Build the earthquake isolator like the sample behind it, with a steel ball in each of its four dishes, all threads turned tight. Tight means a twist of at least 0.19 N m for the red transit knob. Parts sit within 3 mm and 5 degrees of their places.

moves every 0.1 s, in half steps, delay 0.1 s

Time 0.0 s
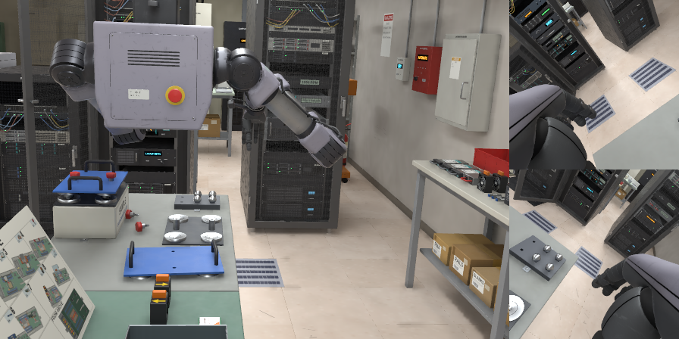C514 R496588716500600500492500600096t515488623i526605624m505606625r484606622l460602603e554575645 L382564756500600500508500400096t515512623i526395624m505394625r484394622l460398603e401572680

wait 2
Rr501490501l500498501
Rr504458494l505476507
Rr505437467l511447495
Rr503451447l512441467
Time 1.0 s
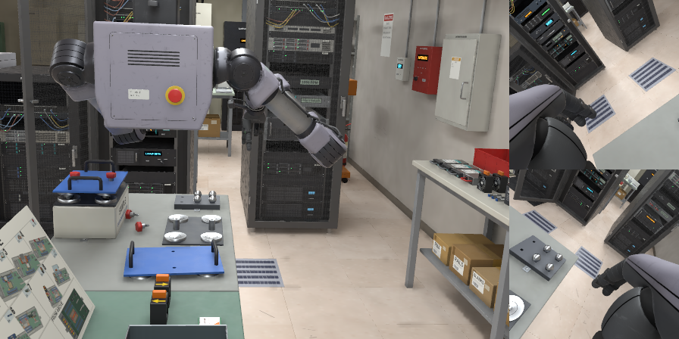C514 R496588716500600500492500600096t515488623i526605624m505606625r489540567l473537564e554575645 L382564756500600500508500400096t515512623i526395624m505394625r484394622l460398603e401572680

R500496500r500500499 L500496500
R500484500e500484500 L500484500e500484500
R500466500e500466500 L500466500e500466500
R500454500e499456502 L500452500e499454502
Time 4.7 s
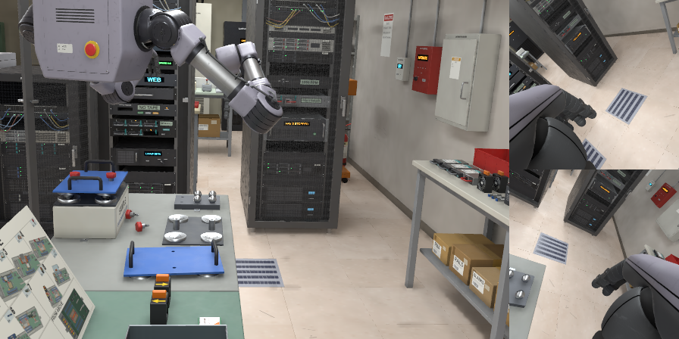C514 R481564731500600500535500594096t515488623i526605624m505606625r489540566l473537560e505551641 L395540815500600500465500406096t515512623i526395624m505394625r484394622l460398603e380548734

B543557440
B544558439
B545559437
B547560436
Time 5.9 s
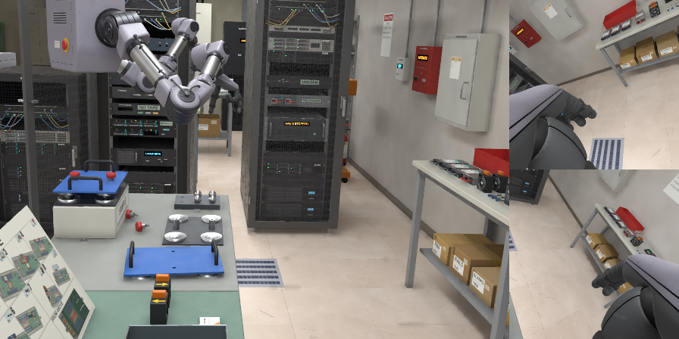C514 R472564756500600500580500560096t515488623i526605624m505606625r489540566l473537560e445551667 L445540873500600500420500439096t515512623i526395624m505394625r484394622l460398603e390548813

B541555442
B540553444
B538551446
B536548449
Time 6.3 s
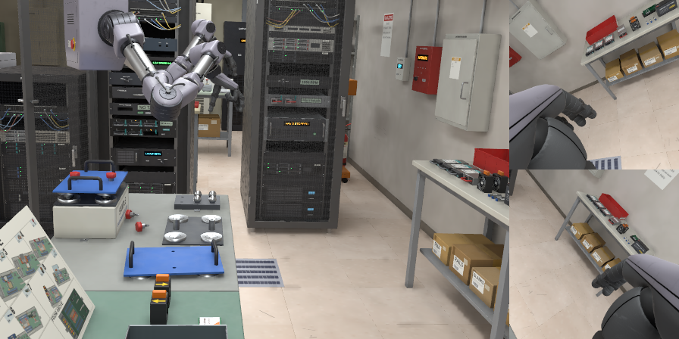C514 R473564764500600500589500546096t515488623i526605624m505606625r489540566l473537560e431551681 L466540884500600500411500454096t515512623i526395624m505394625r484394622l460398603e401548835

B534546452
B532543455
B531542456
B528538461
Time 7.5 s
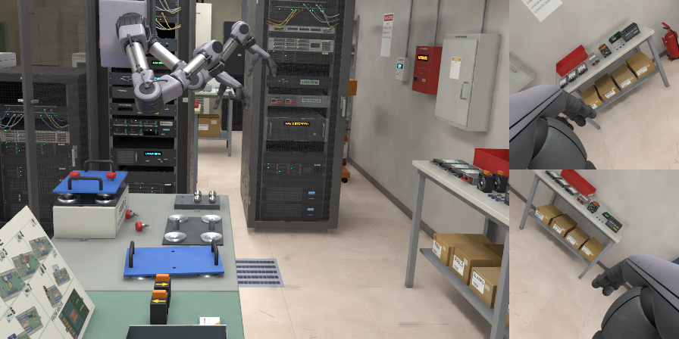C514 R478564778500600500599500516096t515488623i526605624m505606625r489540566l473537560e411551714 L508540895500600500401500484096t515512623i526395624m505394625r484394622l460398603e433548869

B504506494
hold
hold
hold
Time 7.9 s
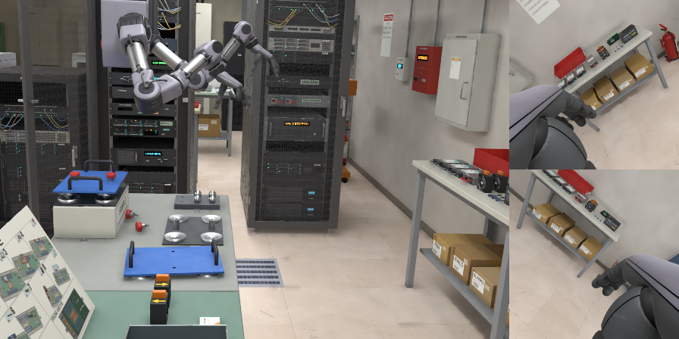C514 R478564779500600500599500514096t515488623i526605624m505606625r489540566l473537560e410551717 L510540895500600500401500485096t515512623i526395624m505394625r484394622l460398603e435548871

hold
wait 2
R499502502502502501500
R498502506506504502500
R497504510511506503500
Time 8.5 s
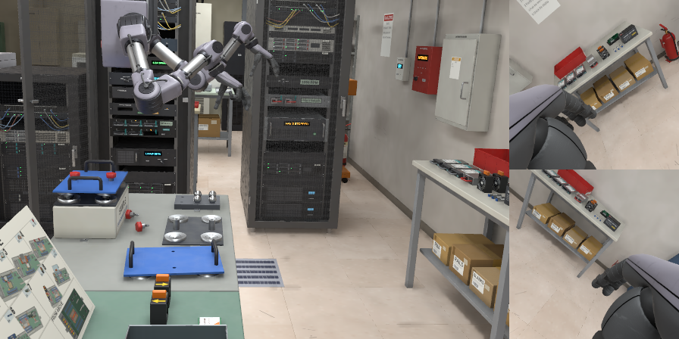C514 R478564779500600500599500514096t515488623i526605624m505606625r489540566l473537560e410551717 L510540895500600500401500485096t515512623i526395624m505394625r484394622l460398603e435548871

R496506513515510507500
R495508517519512508500
R495508524522516509500
R493508525526518510500
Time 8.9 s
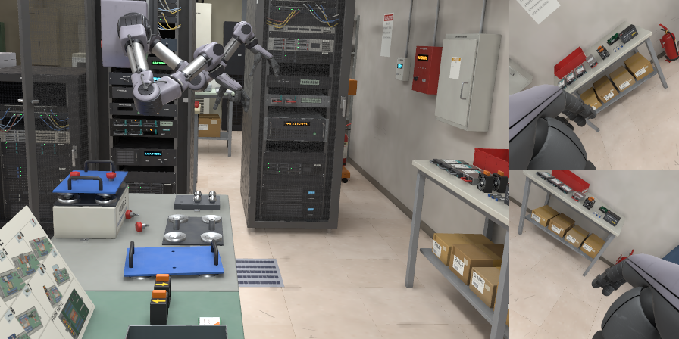C514 R477566782496599511600503507096t515488623i526605624m505606625r489540566l473537560e409553717 L510540895500600500401500485096t515512623i526395624m505394625r484394622l460398603e435548871

R492508527530522513500
R491508529533524516500
R492508535537526517500
R491506537540528520500
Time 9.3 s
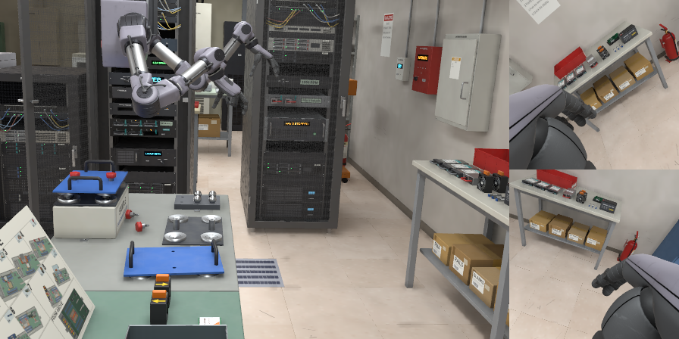C514 R475567789491594534599513493096t515488623i526605624m505606625r489540566l473537560e408555719 L510540895500600500401500485096t515512623i526395624m505394625r484394622l460398603e435548871

R490502541545532524500
R490498541548536527500
R489494543551538532500
R489490545554538535500
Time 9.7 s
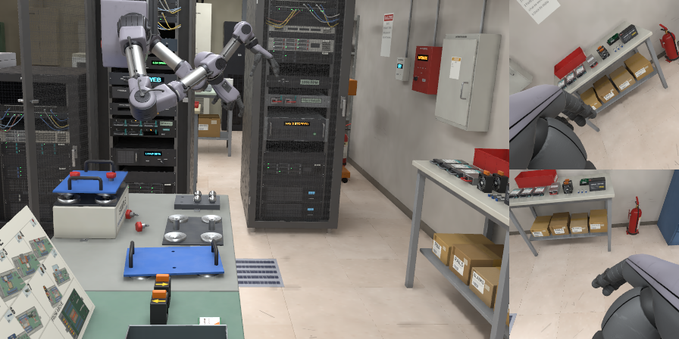C514 R473567799488576564591534478096t515488623i526605624m505606625r489540566l473537560e404559721 L510540895500600500401500485096t515512623i526395624m505394625r484394622l460398603e435548871

R491484543557540538500
R494476542562542544500
R494468540565544547500
R495460536568544552500
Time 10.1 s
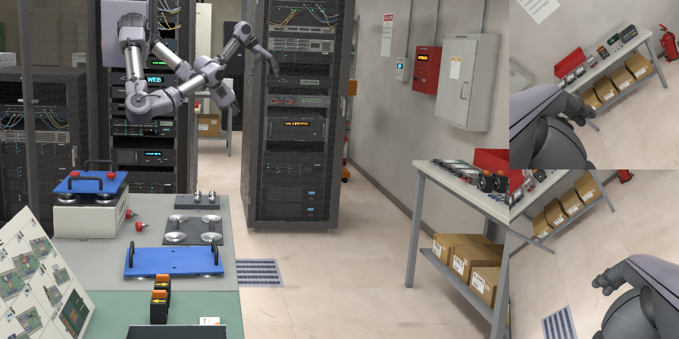C514 R471562810495538592569568475096t515488623i526605624m505606625r489540566l473537560e400562725 L510540895500600500401500485096t515512623i526395624m505394625r484394622l460398603e435548871

R497454530571542557500
R502448521575540562500
R505446512579540565500
R508444502583540573500
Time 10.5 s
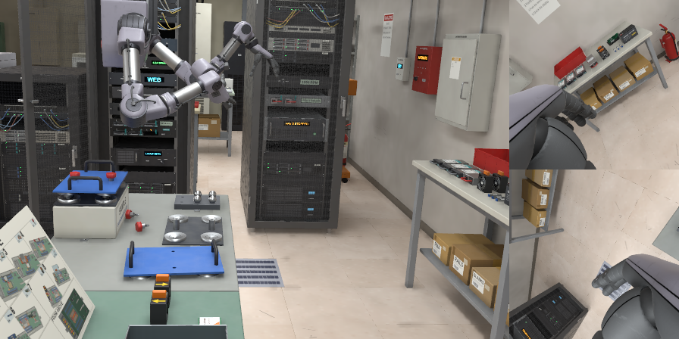C514 R472550817521489597529596504096t515488623i526605624m505606625r489540566l473537560e395566728 L510540895500600500401500485096t515512623i526395624m505394625r484394622l460398603e435548871

R511446493585536578500
R516452480586532582500
R519460470591530586500
R522470463593526588500
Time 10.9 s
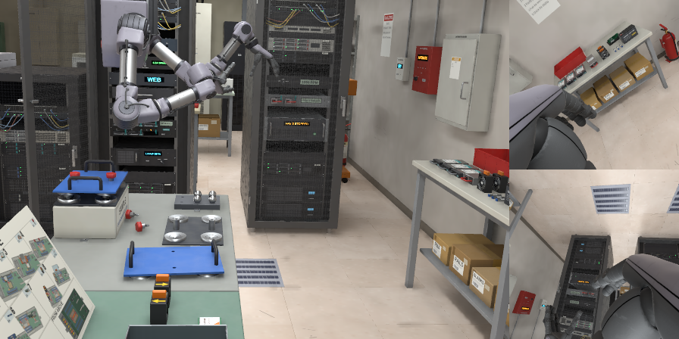C514 R476537814562460568484578560096t515488623i526605624m505606625r489540566l473537560e388568730 L510540895500600500401500485096t515512623i526395624m505394625r484394622l460398603e435548871

R523480457594522591500
R523490451598520592500
R522502448598518590500
R520514448601516589500
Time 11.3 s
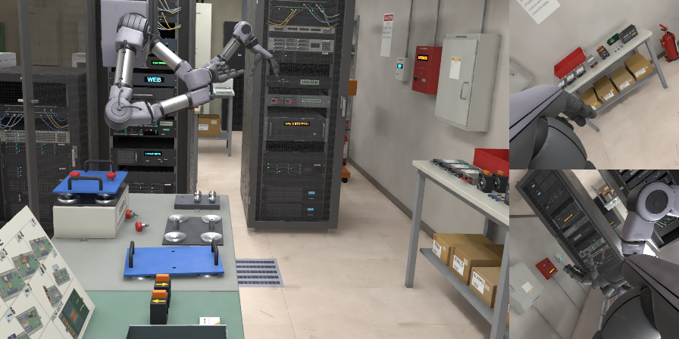C514 R482534803593481530469501595096t515488623i526605624m505606625r489540566l473537560e380569732 L510540895500600500401500485096t515512623i526395624m505394625r484394622l460398603e435548871

R520524446605514588500
R517532444606514586500
R515540442609516583500
R515550438609520581500
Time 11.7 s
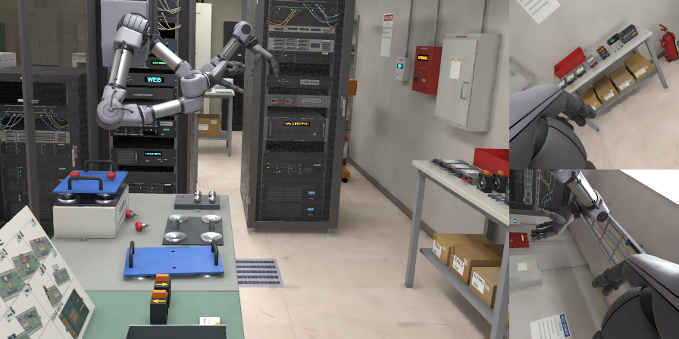C514 R486540791594526523505425565096t515488623i526605624m505606625r489540566l473537560e372570735 L510540895500600500401500485096t515512623i526395624m505394625r484394622l460398603e435548871

R514566431612528579500
R512580424606538578500
R504590430586542569500
R498594437556540563500
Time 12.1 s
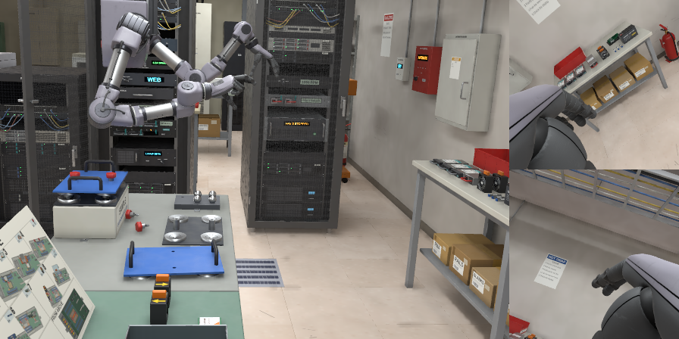C514 R489555777575552541560421488096t515488623i526605624m505606625r489540566l473537560e364570738 L510540895500600500401500485096t515512623i526395624m505394625r484394622l460398603e435548871

R492588452522532552500
R486584462496520549500
R480574477480506546500
R477562487470496543500
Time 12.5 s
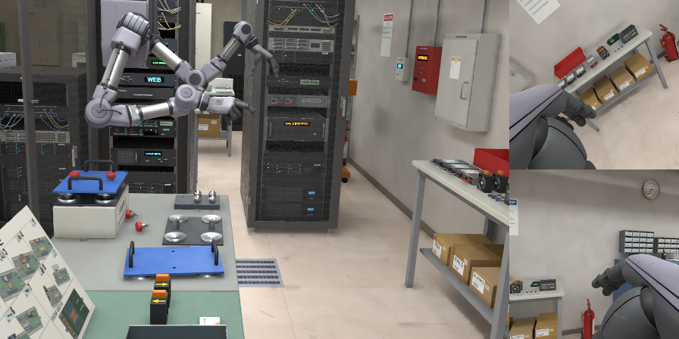C514 R487575766560570539579458456096t515488623i526605624m505606625r489540566l473537560e361571741 L510540895500600500401500485096t515512623i526395624m505394625r484394622l460398603e435548871

R475550494466486536500
R473542498467480532500
R473534500471478529500
R474528505474476525500
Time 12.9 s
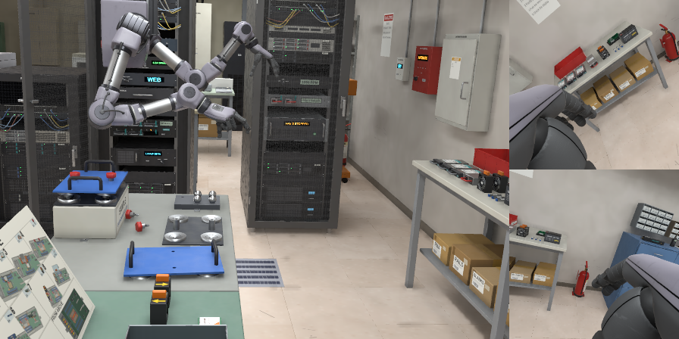C514 R480588764534591525592473471096t515488623i526605624m505606625r489540566l473537560e364572742 L510540895500600500401500485096t515512623i526395624m505394625r484394622l460398603e435548871

R474522505477474522500
R474518503480474519500
R478516504482476518500
R480514504485478516500
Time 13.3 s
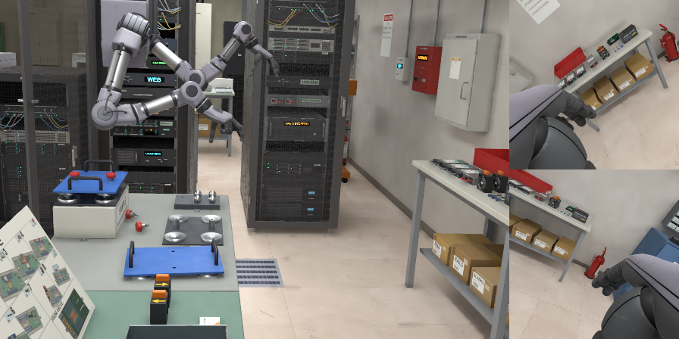C514 R474593764515598512599486492096t515488623i526605624m505606625r489540566l473537560e366573743 L510540895500600500401500485096t515512623i526395624m505394625r484394622l460398603e435548871

R482510505488480513500
R482508503488482511500
R486506504491486508500
R491504502494490507500
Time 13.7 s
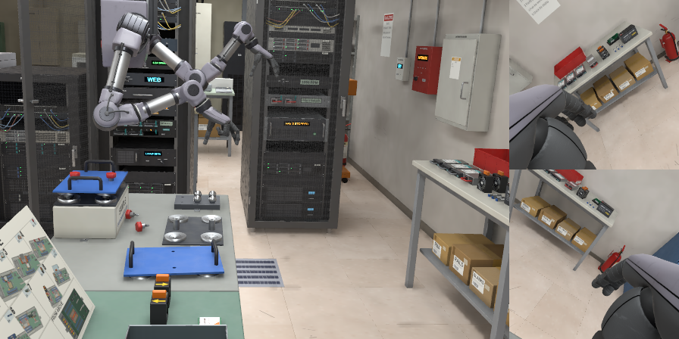C514 R469596765504600503600496508096t515488623i526605624m505606625r489540566l473537560e367574744 L510540895500600500401500485096t515512623i526395624m505394625r484394622l460398603e435548871

R494502500496492505500
hold
hold
R498504501500498500500
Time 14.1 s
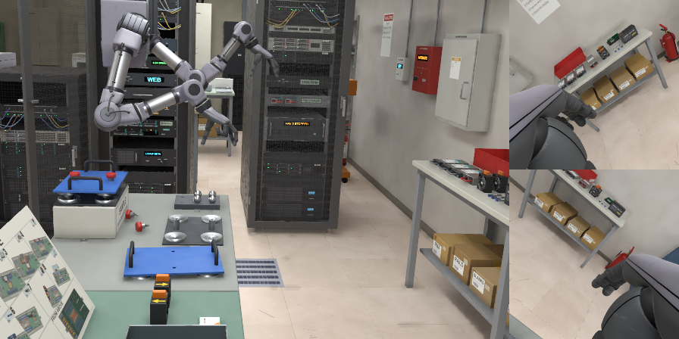C514 R467596765500600500599500514096t515488623i526605624m505606625r489540566l473537560e368574743 L510540895500600500401500485096t515512623i526395624m505394625r484394622l460398603e435548871

R493518504500492500500t500503501i500497501m500496500
R484538510500482500500t500507501i499493501m500493500
R475562515500470500500t500510501i499490501m500490500
R467580519500462500500t500510500i499490500m500490500
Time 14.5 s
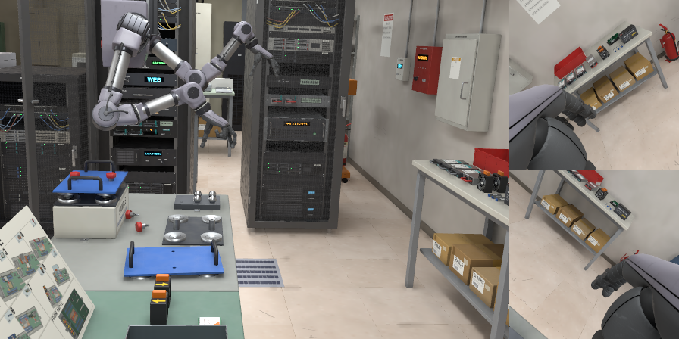C514 R466601766500600500598500521096t515491624i526601626m505602625r489540566l473537560e366573743 L510540895500600500401500485096t515512623i526395624m505394625r484394622l460398603e435548871

R462592524500456500500t500510500i499491500m500489500
R461594526500454500500t500510500i499491500m500489500
R459598525500454500500t500511500i499490500m500489500
R460596523502454501500t500511500i499490500m500490500
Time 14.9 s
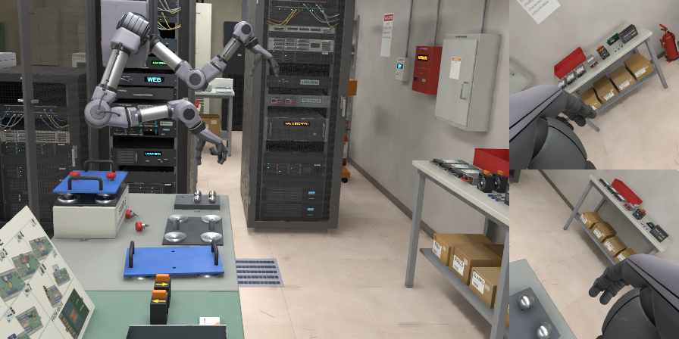C514 R458619771500600500586500550069t515505624i524588626m505588625r489540566l473537560e358572746 L510540895500600500401500485096t515512623i526395624m505394625r484394622l460398603e435548871

R463590525502456501500t500511500i499490500m500490500
R469580520501460498500t500504500i500496500m500495500
R476562516501468498500t500503500i500495500m500496500
R483540509500480500500t500503500
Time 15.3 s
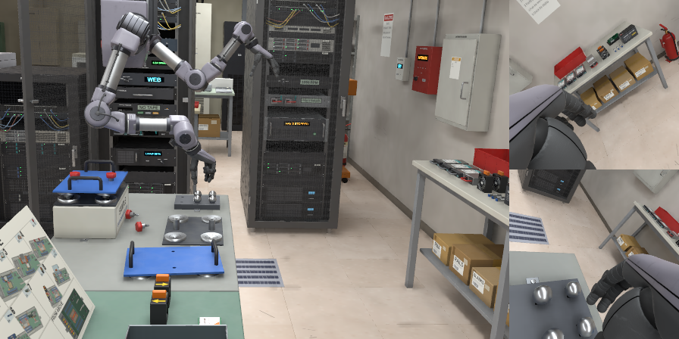C514 R450639776500600500566500575045t515517624i523577626m505576625r489540566l473537560e358573750 L510540895500600500401500485096t515512623i526395624m505394625r484394622l460398603e435548871

R492520506500490500500i500496499m500497499
R498506501500496500500t501514497i499492498m500492498r500500498l500500498
Rt499500500i500500499m500500501r500500501l500500499
Rt499497501i500503501m500502501r500500501
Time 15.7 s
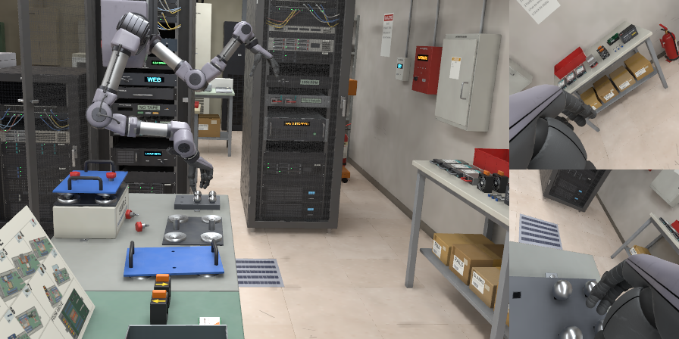C514 R448645778500600500558500582034t516522624i523571625m505572624r489540565l473537559e358574752 L510540895500600500401500485096t515512623i526395624m505394625r484394622l460398603e435548871

R500502500l500500501
R498516499t500498500
R496532499
R496544499
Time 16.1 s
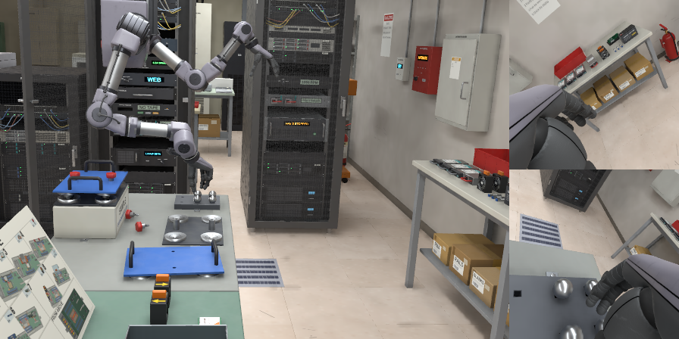C514 R447646777500600500558500582039t515520625i523574626m505574625r489540566l473537559e359574752 L510540895500600500401500485096t515512623i526395624m505394625r484394622l460398603e435548871

R496548499
R496540499
R498526499
R501512498
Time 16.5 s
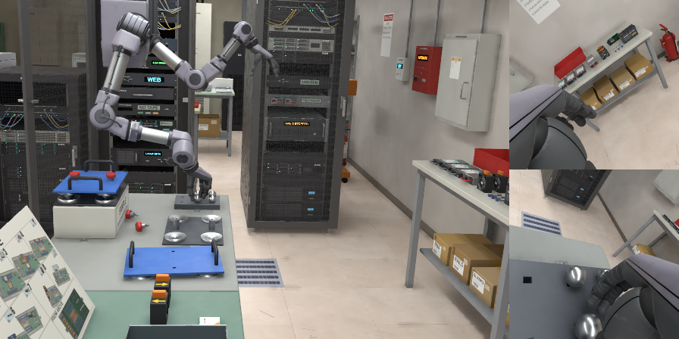C514 R447655777500600500558500581039t515520624i523574626m505574625r489540566l473537559e361576755 L510540895500600500401500485096t515512623i526395624m505394625r484394622l460398603e435548871

R500504500
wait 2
Rt500504500i500496500m500496500
Rt500507500i499492500m500493500
Rt500510500i499494500m500490500
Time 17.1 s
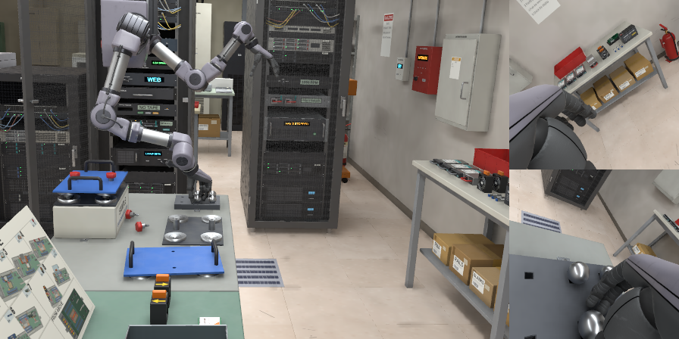C514 R447657777500600500558500581038t515520624i523573626m505573625r489540566l473537559e361576755 L510540895500600500401500485096t515512623i526395624m505394625r484394622l460398603e435548871

Rt500499500i499493500m500495500
Rt500501500i500498500m500500499
Rt501516496i499492498m500493497r500500498l500500499
Rt503532489i499485494m500486494r500500497l500500497
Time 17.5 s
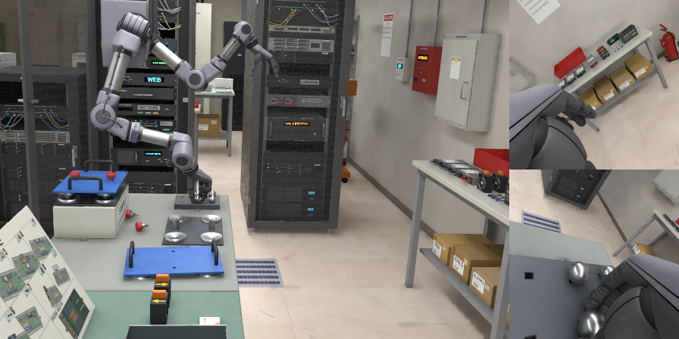C514 R447657777500600500558500581028t515522625i522565626m505566625r489540566l473537560e361576755 L510540895500600500401500485096t515512623i526395624m505394625r484394622l460398603e435548871

Rt505541482i498480492m500481491r500500497
R502490501t505538483r500500497l500500497
R502474499t505539483i498480492m500480491r500500497
R506452487t505538483r500500497l500500498
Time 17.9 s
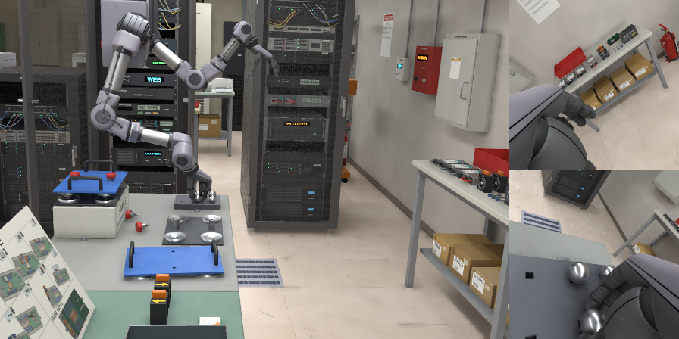C514 R447656777500600500558500581022t515527624i522564625m505565625r489540563l473537556e361576755 L510540895500600500401500485096t515512623i526395624m505394625r484394622l460398603e435548871

R511434470t505537484r500500497l500500498
R520438446t505535486i499482494m500481492r500501497l500501498
R529462423t504533487i499483494m500482493l500501498
R538482409t504532488m500483493r500501498l500501498
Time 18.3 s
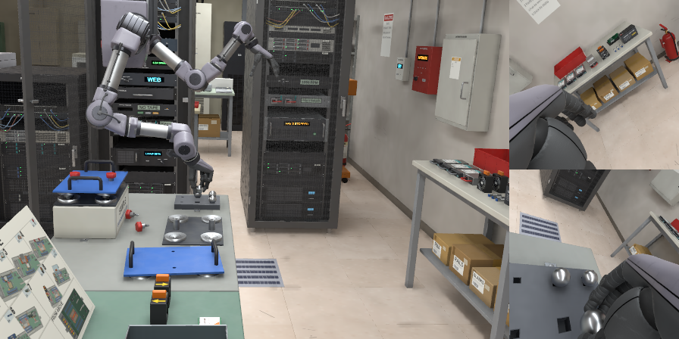C514 R449645771500600500558500581022t515527624i522564625m505565625r489540559l473538554e361572744 L510540895500600500401500485096t515512623i526395624m505394625r484394622l460398603e435548871

R542492402t504530489i499484495m500484493r500501498
R539500403t504528490i499485495l500501499
R538504403t503527490i499486495m500485493r500502499
R535518410t503526491m500486494l500501499
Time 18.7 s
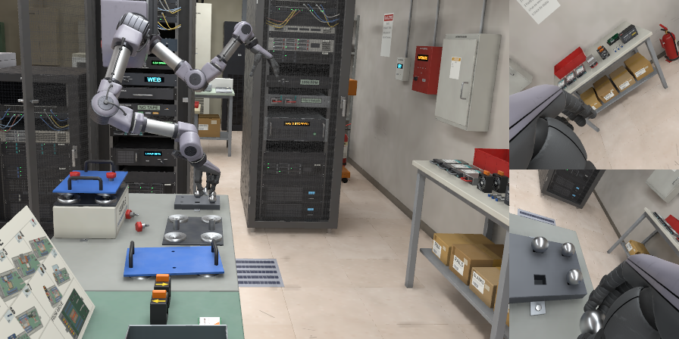C514 R457643750500600500558500582023t515527624i522564625m505565625r488542556l473539552e371563724 L510540895500600500401500485096t515512623i526395624m505394625r484394622l460398603e435548871

R531544424t503525492i499487495l500501499
R522560448i499487496
R510558474t503526491
R503550489t503528491m500486494
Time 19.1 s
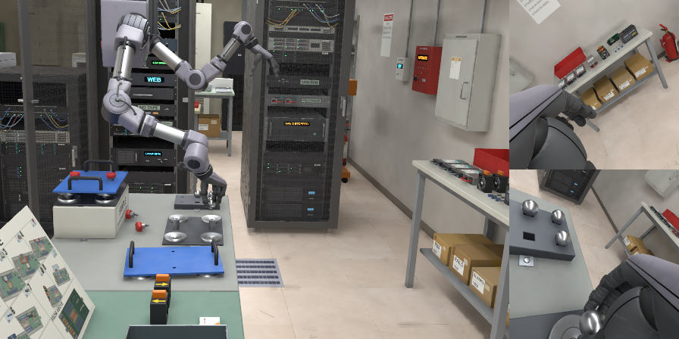C514 R464651734500600501558499581023t515526624i522563625m505565625r488543556l472540551e383562722 L510540895500600500401500485096t515512623i526395624m505394625r484394622l460398603e435548871

R501534498t503529490i499486495m500485493
R500518500t503530489i499485494
hold
R500502500i499485495m500484493
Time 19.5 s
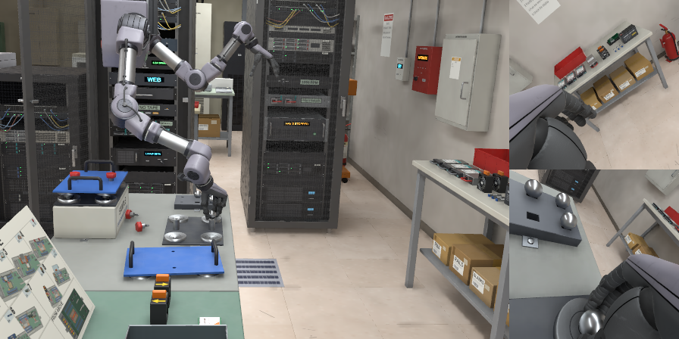C514 R464659733500600500558500582023t515526624i522563625m505564625r488543556l472540551e387566727 L510540895500600500401500485096t515512623i526395624m505394625r484394622l460398603e435548871

Rt504532488i499484495
Rt504533487m500483492
Rt501517495i499492497m500491496
R500500500500498500500t500499500i500500499m500499500
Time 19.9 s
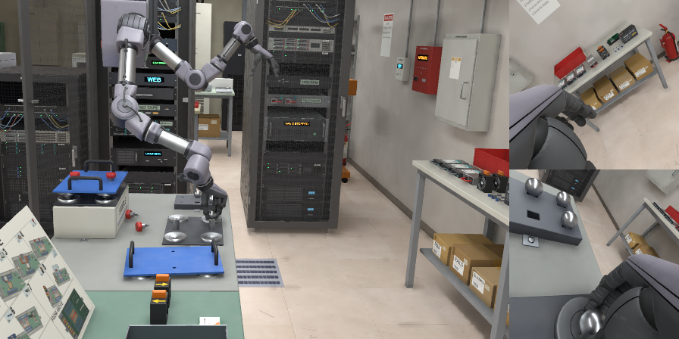C514 R464659733500600500558500581023t515526624i522563625m505564625r488543556l472540551e387566728 L510540895500600500401500485096t515512623i526395624m505394625r484394622l460398603e435548871

Rm500501500
R498502499500496500500t500499500i500501500
R498492499
R498476499t500498500m500500499
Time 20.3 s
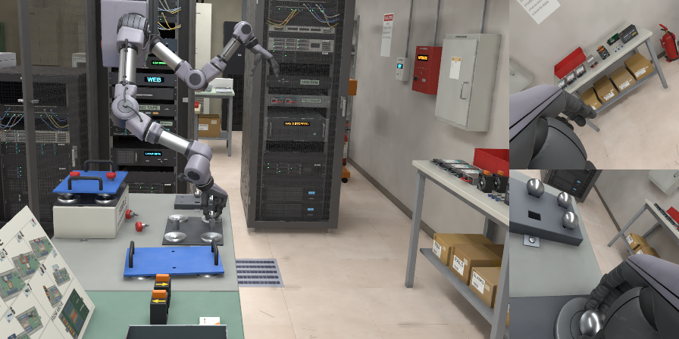C514 R464659733500600500556500583026t515525624i522566625m505567625r488543556l472540551e388566728 L510540895500600500401500485096t515512623i526395624m505394625r484394622l460398603e435548871

R500456508t500496500i500504500m500504500
R499438523t500494500i501508500m500508500r500498504l500499504
R497440545t500496500m500506500r500499505l501497505
R495456572t500499500m500503500r500499505l501498506
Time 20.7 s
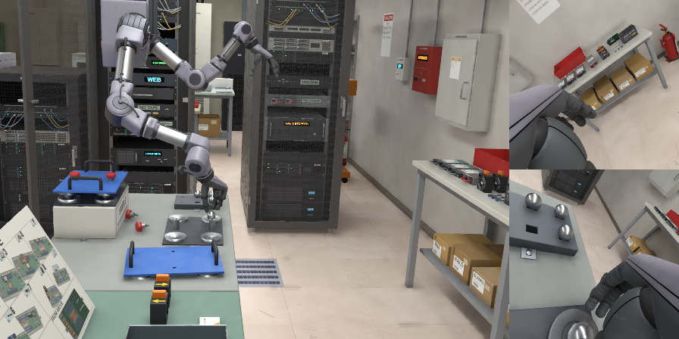C514 R464650735500600500556500583035t515520624i523570625m505571625r488543557l472540552e383563723 L510540895500600500401500485096t515512623i526395624m505394625r484394622l460398603e435548871

R495474593502502501500r500499505l500499505
R494488596r500499505
R494494596500502500500t500501500r500499504l500500502
R494496596
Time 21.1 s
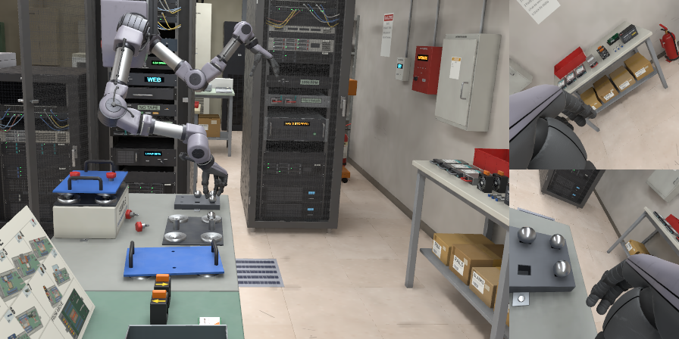C514 R463643753500600500557500582040t515519624i523574625m505574625r489541564l473538558e376567729 L510540895500600500401500485096t515512623i526395624m505394625r484394622l460398603e435548871

R495506593
R494526588500502500500
R497544566
R499552539
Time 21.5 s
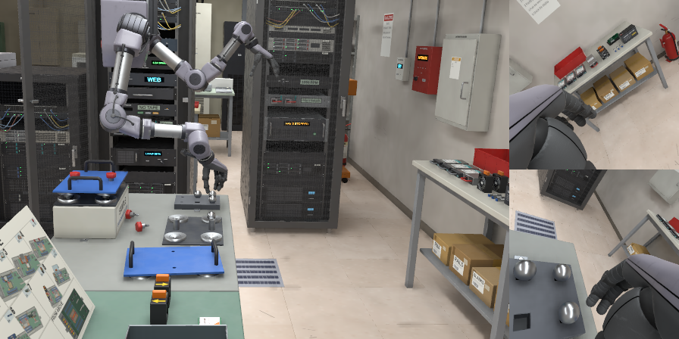C514 R462645772500600500558500582039t515520624i523574625m505574625r489540566l473538559e372576749 L510540895500600500401500485096t515512623i526395624m505394625r484394622l460398603e435548871

R500548515
R499538504
R499522502
hold
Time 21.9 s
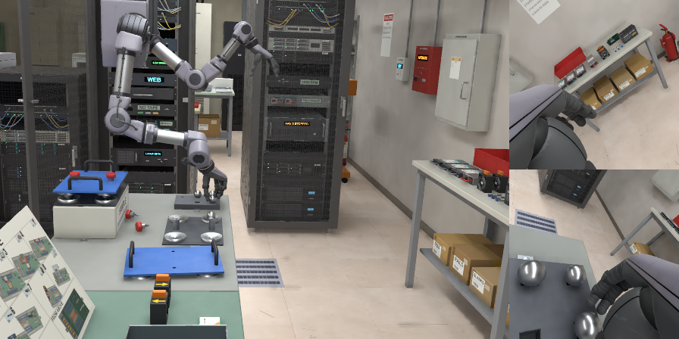C514 R462655778500600500558500581039t515520624i523574625m505574625r489540566l473538559e374579757 L510540895500600500401500485096t515512623i526395624m505394625r484394622l460398603e435548871

hold
hold
Rt500503500i500497500m500497500
Rt500506500i499494500m500494500
Rt500509500i499491500m500491500
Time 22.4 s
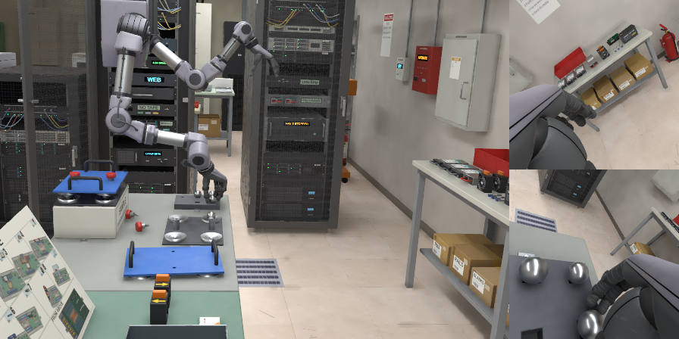C514 R462656778500600500558500581038t515520624i523573625m505573625r489540566l473538559e375579758 L510540895500600500401500485096t515512623i526395624m505394625r484394622l460398603e435548871

Rt500509500i500496500m500495500
Rt500498500i500496500
R500502500t501507498i500497499m500496498
Rt502524493i499489497m500489496r500500497l500500498
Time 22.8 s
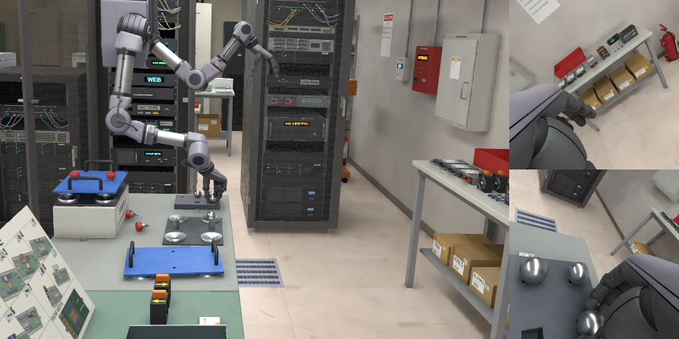C514 R461656778500600500558500581028t515525625i522567625m505567626r489540566l473538559e374579758 L510540895500600500401500485096t515512623i526395624m505394625r484394622l460398603e435548871

Rt504538484i499483494m500483492
R500490500t505540482i498481493m500481491r500500497l500500497
R500474500t505539482i498480493m500480491r500500497
R495454488m500479491l500500498
